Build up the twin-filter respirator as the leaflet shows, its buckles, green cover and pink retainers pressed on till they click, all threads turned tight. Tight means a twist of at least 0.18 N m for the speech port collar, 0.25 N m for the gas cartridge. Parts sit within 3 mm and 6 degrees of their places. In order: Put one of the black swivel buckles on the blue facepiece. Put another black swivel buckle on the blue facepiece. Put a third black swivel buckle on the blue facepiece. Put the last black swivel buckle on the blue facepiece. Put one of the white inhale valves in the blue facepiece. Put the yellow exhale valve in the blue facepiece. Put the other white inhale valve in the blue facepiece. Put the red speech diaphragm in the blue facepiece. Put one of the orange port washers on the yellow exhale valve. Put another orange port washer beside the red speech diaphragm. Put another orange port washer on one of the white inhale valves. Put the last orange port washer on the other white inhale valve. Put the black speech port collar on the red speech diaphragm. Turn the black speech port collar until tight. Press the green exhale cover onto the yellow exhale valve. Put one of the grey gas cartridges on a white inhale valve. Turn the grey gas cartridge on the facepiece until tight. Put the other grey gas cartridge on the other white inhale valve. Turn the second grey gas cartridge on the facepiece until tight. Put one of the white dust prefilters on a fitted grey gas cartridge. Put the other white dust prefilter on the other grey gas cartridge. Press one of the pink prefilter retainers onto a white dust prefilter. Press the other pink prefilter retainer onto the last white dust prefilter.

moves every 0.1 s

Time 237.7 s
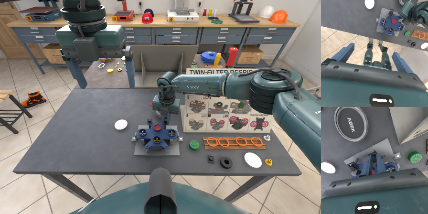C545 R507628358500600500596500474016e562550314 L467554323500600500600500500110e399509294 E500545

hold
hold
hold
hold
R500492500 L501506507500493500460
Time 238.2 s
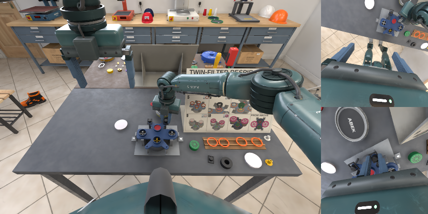C545 R507628358500600500596500473021e562550313 L467554323500600500600500501110e399509294 E500545

R502481499e507485500 L503513514500486500460
R510470494e518477500 L505522524500478500460
R521466487500501500500 L505528531500473500460
R532464480500502500500 L505527528500474500460
R540465474 L504519521501480500460
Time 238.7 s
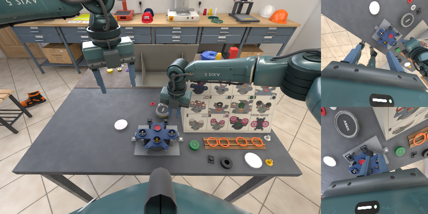C545 R517612351500600501596500471021e575539312 L469566336500600499591500540070e404513298 E500545

R544467470499502500500 L502509510501489500460
R545467470499502500500 L501503504500496500463
R545469470499502500500 L500500500500500500500
R546470470499502500500
R547470470499503500500e545484464
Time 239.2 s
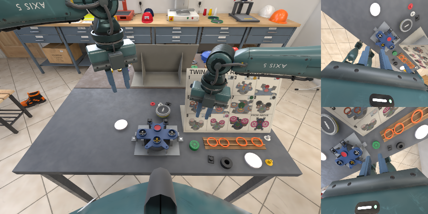C545 R540595335499600500595501468021e602529299 L470567338500600500589500546028e405514300 E500545

R546469470
R546469469500502499500 L500500500
R546470470500502499500
R547469470499502499500
R547469470499502500500
